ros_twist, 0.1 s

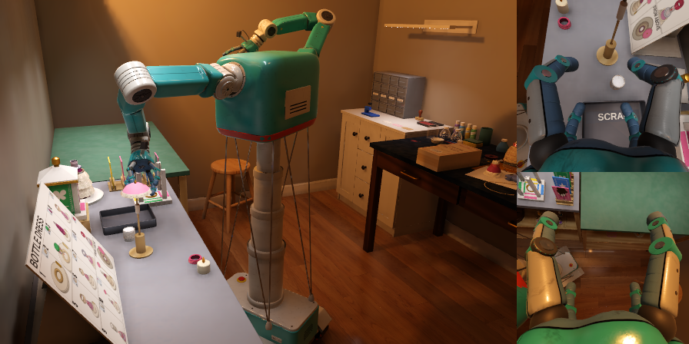R 310 -188 464, 49 48 -73, 35 -87 -34, 126, tips 0 -73 123, 72 0 123, 0 72 123, -72 0 123. L 113 564 150, -57 49 -65, -4 78 62, 82, tips 0 48 123, 48 0 123, 0 -48 123, -48 0 123. Base. Camera -896 1397 664, 53 -78 -34, -83 -56 1

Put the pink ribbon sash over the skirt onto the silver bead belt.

right_twist: {linear: {x: 0.000, y: 0.000, z: 0.000}, angular: {x: 0.00, y: 0.00, z: 0.00}}
right_gripper: {position: 0.126}
right_thumb: {thumb_x: 0.000, thumb_y: 0.000, thumb_z: 0.000}
right_index: {index_x: 0.000, index_y: 0.000, index_z: 0.000}
right_middle: {middle_x: 0.000, middle_y: 0.000, middle_z: 0.000}
right_ring: {ring_x: 0.000, ring_y: 0.000, ring_z: 0.000}
left_twist: {linear: {x: -0.269, y: 0.030, z: -0.071}, angular: {x: -0.03, y: 0.40, z: 0.17}}
left_gripper: {position: 0.082}
left_thumb: {thumb_x: 0.000, thumb_y: 0.000, thumb_z: 0.000}
left_index: {index_x: 0.000, index_y: 0.000, index_z: 0.000}
left_middle: {middle_x: 0.000, middle_y: 0.000, middle_z: 0.000}
left_ring: {ring_x: 0.000, ring_y: 0.000, ring_z: 0.000}
cmd_vel: {linear: {x: 0.000, y: 0.000}, angular: {z: 0.00}}
